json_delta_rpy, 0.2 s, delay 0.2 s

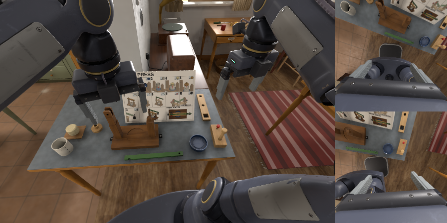R 298 -333 429, 0 0 -100, 0 -100 0, 110. L 310 9 442, 0 0 -100, 0 -100 0, 110. Base. Head -19 48. Camera 46 -28 714, 63 -21 -75, -32 -95 0

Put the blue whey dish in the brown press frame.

{"right": {"position": {"x": -0.8, "y": 0.6, "z": 0.4}}, "left": {"position": {"x": -0.8, "y": 0.6, "z": 0.2}}, "base": {"forward": 5.2, "left": -11.4, "turn_left": 0.0}}
